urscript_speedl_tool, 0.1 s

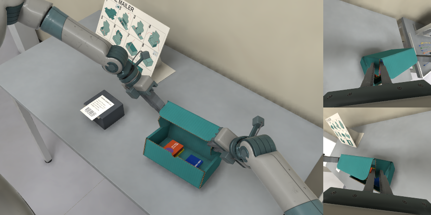R 160 861 592, -26 76 59, 75 55 -38, 16. L 0 854 730, 58 80 -13, 59 -53 -60, 19. Base. Camera 1038, -1 75 66, 100 1 0

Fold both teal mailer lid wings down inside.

speedl(in_tool([-0.033, 0.013, 0.011, 0.07, 0.22, -0.18]), a=5) # right
rq_move(232) # right
speedl(in_tool([-0.044, -0.010, 0.016, -0.11, 0.21, 0.18]), a=5) # left
rq_move(230) # left
set_base([0.000, 0.000, 0.00])
